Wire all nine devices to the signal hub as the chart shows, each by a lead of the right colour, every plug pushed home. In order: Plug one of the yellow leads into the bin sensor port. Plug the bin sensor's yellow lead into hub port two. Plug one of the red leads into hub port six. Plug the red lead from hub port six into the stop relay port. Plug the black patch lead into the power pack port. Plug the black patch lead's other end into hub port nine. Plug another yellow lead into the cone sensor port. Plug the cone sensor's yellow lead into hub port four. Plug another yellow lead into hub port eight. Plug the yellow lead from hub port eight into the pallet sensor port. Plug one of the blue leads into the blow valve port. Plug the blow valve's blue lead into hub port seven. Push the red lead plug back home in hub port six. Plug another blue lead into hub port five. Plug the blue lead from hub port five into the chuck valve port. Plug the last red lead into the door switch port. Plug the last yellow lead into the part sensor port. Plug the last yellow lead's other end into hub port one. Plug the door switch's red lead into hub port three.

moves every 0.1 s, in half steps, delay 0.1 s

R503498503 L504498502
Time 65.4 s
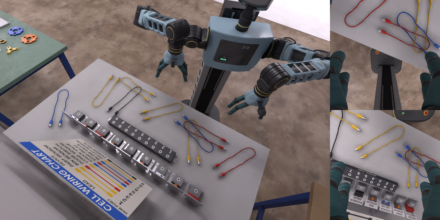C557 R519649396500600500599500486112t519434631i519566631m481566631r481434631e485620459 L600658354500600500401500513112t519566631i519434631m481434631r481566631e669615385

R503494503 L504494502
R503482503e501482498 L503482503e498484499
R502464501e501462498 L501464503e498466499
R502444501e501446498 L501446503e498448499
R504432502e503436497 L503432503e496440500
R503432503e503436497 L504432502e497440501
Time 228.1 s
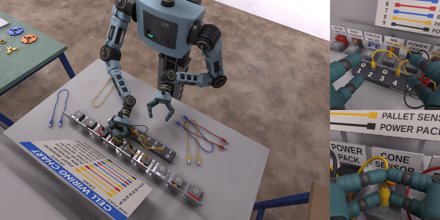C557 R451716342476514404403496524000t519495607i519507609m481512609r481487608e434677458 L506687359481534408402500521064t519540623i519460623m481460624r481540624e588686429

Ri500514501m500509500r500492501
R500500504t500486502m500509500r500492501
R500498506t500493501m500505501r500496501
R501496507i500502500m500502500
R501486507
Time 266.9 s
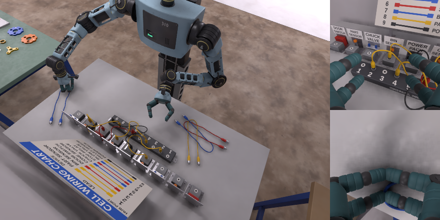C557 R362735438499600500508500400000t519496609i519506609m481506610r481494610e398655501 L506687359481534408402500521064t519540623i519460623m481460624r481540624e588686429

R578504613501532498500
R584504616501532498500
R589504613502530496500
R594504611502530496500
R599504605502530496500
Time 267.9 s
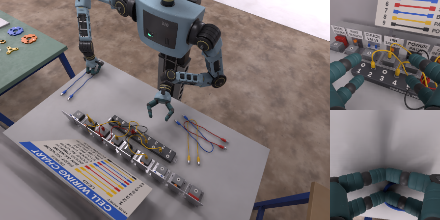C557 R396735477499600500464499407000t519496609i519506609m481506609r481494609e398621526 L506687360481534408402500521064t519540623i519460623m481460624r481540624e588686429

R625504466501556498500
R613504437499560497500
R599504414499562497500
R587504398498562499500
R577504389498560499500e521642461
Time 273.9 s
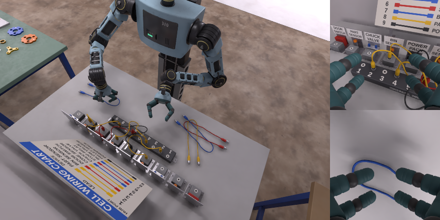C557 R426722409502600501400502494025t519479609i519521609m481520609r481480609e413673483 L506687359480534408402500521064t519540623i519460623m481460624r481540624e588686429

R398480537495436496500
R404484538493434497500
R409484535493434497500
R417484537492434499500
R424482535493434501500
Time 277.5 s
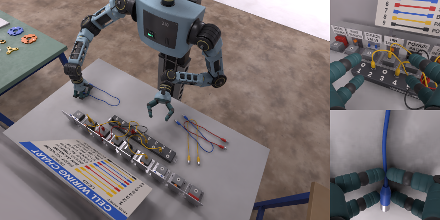C557 R388735426500600499465500406001t519493610i519509610m481515609r481486609e402661499 L506687360481534408402500521064t519540623i519460623m481460624r481540624e588686429

Rt500511491i500484486m500483487r500516487
Rm500484488r500515488
Rt500510492i500485488r500514489
hold
R502500501
R502490501e494492498
R502470496496500498500e490484504
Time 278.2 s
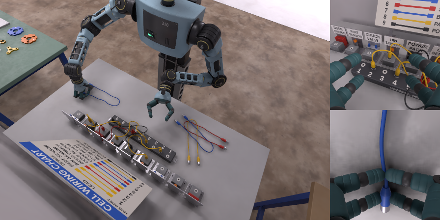C557 R388735426500600500466500406000t519493608i519508607m481513607r481488607e402661499 L506687359481534408402500521064t519540623i519460623m481460624r481540624e588686429

R504440491491500496500
R507418483477502488500
R509406478461506479500
R511406470449510472500
R510410465442512467500
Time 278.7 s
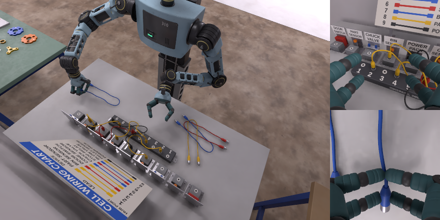C557 R389723423507599486463489408000t519493608i519507607m481513608r481488607e399656503 L506687359481534408402500521064t519540623i519460623m481460624r481540624e588686429

R508418460439516464500
R509424458438520461500
R507430457440526462500
R507436457441530460500
R505440457443534461500
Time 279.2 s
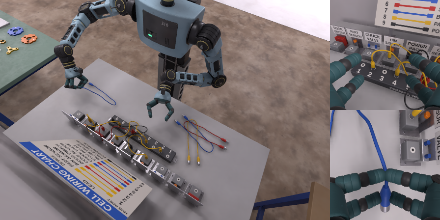C557 R391707414525581447447466423000t519495607i519506607m481513608r481488607e399650514 L506687359481534408402500521064t519540623i519460623m481460624r481540624e588686429

R503444458445536460500t500508494
R501446457449540461500
R501450457451544462500
R503454456453548463500e529538519
R503456456456550464500e532544516
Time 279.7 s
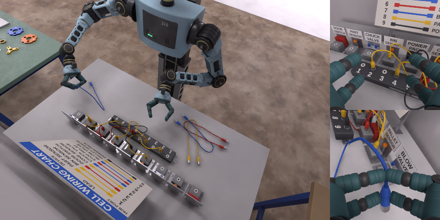C557 R392696404524549417420461454000t519495607i519506607m481513608r481488607e402652520 L505687360481534408402500521064t519540623i519460623m481460624r481540624e588686429

R503460458460552466500e531544509
R503462458462552467500e525538502
R503468458467552471500e510522491
R505474458472548475500e491502479
R505478457473548478500
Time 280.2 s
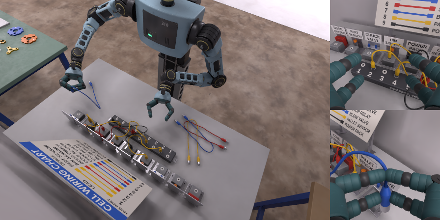C557 R391688395500523403404474494000t519495607i519506607m481513608r481488607e407658522 L506687360481534408402500521064t519540623i519460623m481460624r481540624e588686429

R505486457474550480500
R503504456475556481500
R503522456477560484500
R502546460478564484500i500487489
R501564466479568487500
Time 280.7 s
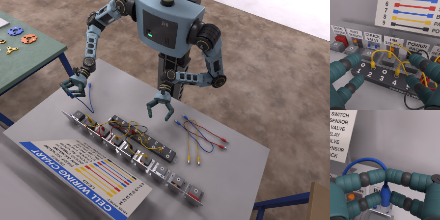C557 R391687386467507406406490532000t519495607i519506607m481513608r481488607e406663513 L506687360481534408402500521064t519540623i519460623m481460624r481540624e588686429

R499582476482566490500
R500594485487560495500
R501588492490546498500
R503570497
R504546500497514501500
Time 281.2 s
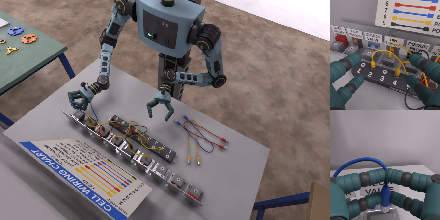C557 R389703382433501425425500567000t519495607i519506607m481513608r481488607e424682498 L506687359481535408402500521064t519540623i519460623m481460624r481540624e588686429

hold
R502510501
hold
hold
hold
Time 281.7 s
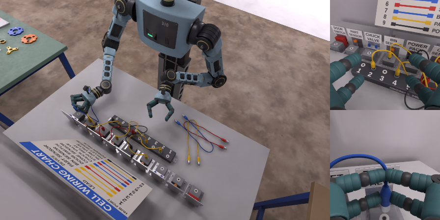C557 R389708382431500428428500569000t519495607i519506607m481513608r481488607e427685494 L506687359481534408402500521064t519540623i519460623m481460624r481540624e588686429

hold
hold
R502502501
R503508499
R501510498502500501500
R501512498
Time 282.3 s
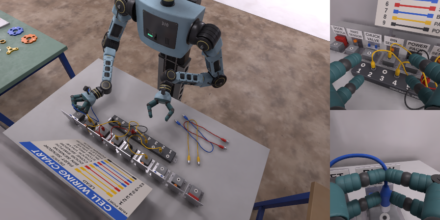C557 R389709381431500428428500569000t519495607i519506607m481513608r481488607e428685494 L506687359481534408402500521064t519540623i519460623m481460624r481540624e588686429

R501512498
R503512499502500501500
R503512499e498498490
R502512501e497498492
R502512501e497500492
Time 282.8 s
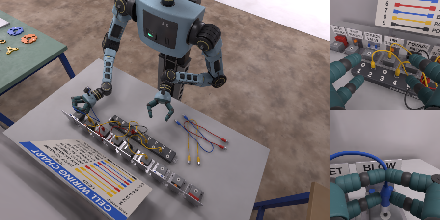C557 R389711381431500428428498569000t519495607i519506607m481513608r481488607e428685492 L506687359481534408402500521064t519540623i519460623m481460624r481540624e588686429

R499514502
R501512503
R501512503
R503514503
R503518503
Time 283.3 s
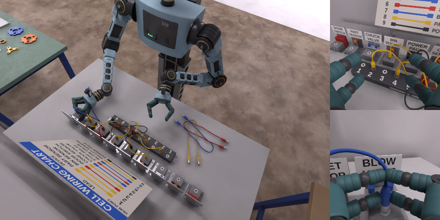C557 R389714381431500428428498569000t519495607i519506607m481513608r481488607e428685491 L506687360481534408402500521064t519540623i519460623m481460624r481540624e588686429

R503520503
R503520503
R501520503
R502516501
R502508501
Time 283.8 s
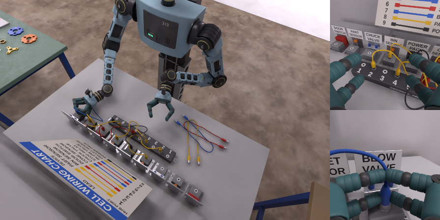C557 R389715381431500428428498569000t519495607i519506607m481512608r481488608e428685491 L506687360481534408402500521064t519540623i519460623m481460624r481540624e588686429

R504502502
hold
hold
R503502503
hold
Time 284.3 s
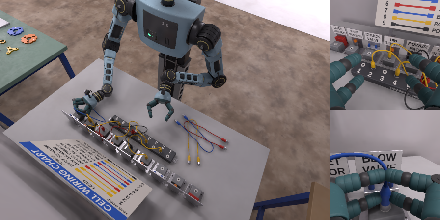C557 R389715381431501428428498569000t519495607i519506607m481513608r481488608e428685491 L506687359481534408402500521064t519540623i519460623m481460624r481540624e588686429

hold
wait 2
R502500501t500506495i500489491m500486489r500513490 L509500495497502501500t500487489i500514487m500513487r500487487
Rt500498499i500499497m500494495r500505496 L515500489495506502500t500486487
Rt500488502i500510501m500504500r500495500 L509502484486520503500m500512488r500489488
Ri500515502m500508501r500491501 L498502484474536504500t500492494i500508493m500508493r500492493
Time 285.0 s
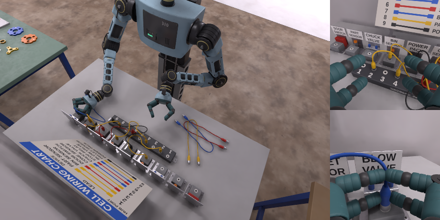C557 R389715381431501428428498569000t519494607i519506607m481513608r481488608e428685491 L507687359480533408402500522043t519530615i519470616m481469616r481531616e590685429

Rt500486502i500516502m500509501r500491501 L486502487469552502500t500499500i500501499m500502499r500498499
R503498503t500493501i500510502 L482504490470562498500t500495497i500508496m500508496r500492496
R505496504i500503501m500503501r500497501 L483504495475570492500t500497499i500502499m500503499r500497499
R506496507m500501500 L486504498479572487500i500502499m500502499r500498499
R512498514i500499500m500499500r500501500 L489504500484572482500t500497499i500504498m500504498r500495498
